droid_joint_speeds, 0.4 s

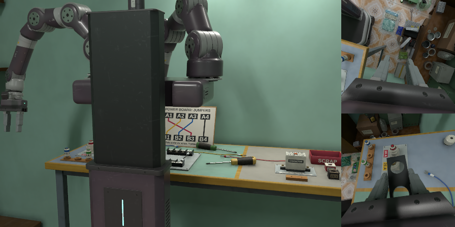R joints -44 30 73 53 99 34 36, 304 220 130, -9 68 -73, 99 13 0, 50. L joints 83 41 38 71 -21 35 -58, 66 612 138, -21 -3 -98, -13 99 -1, 42. Torso joints 836. Base. Camera -1109 -419 416, 95 28 -15, 28 -96 -1

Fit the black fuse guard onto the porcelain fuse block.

[-0.53, 0.49, -0.26, -0.47, 0.50, -0.41, 0.25, 0.57, 0.00, -0.01, 0.00, 0.00, 0.00, 0.00, 0.00, 0.56, 0.000, 0.000, 0.000, 0.000]
